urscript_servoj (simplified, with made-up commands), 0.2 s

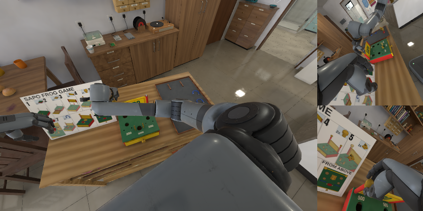R joints 40 18 -52 88 6 -92 84, 616 -41 1051, 1 1 -100, 89 -45 0, 26, tips 16 23 123, 25 66 125, 6 65 125, -14 43 56. L joints 31 75 -26 110 109 -71 -48, 515 257 1157, -2 0 -100, -17 98 0, 35, tips 17 -21 123, 26 -72 125, 6 -73 124, -15 -73 121. Torso joints 851. Base. Head -33 54. Camera 112 -39 1596, 49 -32 -81, -55 -84 0
right: servoj([0.6979, 0.3228, -0.9105, 1.5398, 0.1010, -1.6135, 1.4663])
right: rq_move(185)
right: set_thumb([0.016, 0.023, 0.123])
right: set_index([0.025, 0.066, 0.125])
right: set_middle([0.006, 0.065, 0.125])
right: set_ring([-0.014, 0.043, 0.056])
left: servoj([0.5339, 1.3151, -0.4620, 1.9120, 1.8971, -1.2445, -0.8402])
left: rq_move(162)
left: set_thumb([0.017, -0.021, 0.123])
left: set_index([0.026, -0.072, 0.125])
left: set_middle([0.006, -0.073, 0.124])
left: set_ring([-0.015, -0.073, 0.121])
set_torso([0.851])
set_base([0.000, 0.000, 0.0000])
set_head([-0.5793, 0.9454])

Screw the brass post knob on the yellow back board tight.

right: servoj([0.6741, 0.4956, -0.9295, 1.6800, 0.2660, -1.3328, 1.1093])
right: rq_move(164)
right: set_thumb([0.016, 0.019, 0.123])
right: set_index([0.025, 0.071, 0.125])
right: set_middle([0.006, 0.072, 0.124])
right: set_ring([-0.014, 0.041, 0.060])
left: servoj([0.5335, 1.3141, -0.4632, 1.9116, 1.8956, -1.2439, -0.8407])
left: set_ring([-0.015, -0.072, 0.121])
set_base([0.000, 0.000, 0.0002])
set_head([-0.5780, 0.9449])
